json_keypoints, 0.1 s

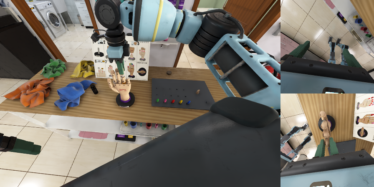R 543 -100 1042, 0 -1 -100, 89 -46 0, 17. L 327 263 1033, 0 0 -100, 0 -100 0, 110. Base. Head -24 51. Camera 180 -31 1314, 57 -26 -78, -41 -91 0
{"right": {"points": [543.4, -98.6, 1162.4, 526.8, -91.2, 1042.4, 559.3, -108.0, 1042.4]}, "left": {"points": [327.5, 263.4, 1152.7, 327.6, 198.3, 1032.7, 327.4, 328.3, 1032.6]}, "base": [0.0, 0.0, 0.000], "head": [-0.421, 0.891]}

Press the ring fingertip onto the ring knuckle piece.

{"right": {"points": [543.2, -99.5, 1151.4, 533.6, -95.9, 1031.4, 551.7, -105.2, 1031.4]}, "left": {"points": [327.4, 263.4, 1152.4, 327.4, 198.4, 1032.4, 327.3, 328.4, 1032.4]}}
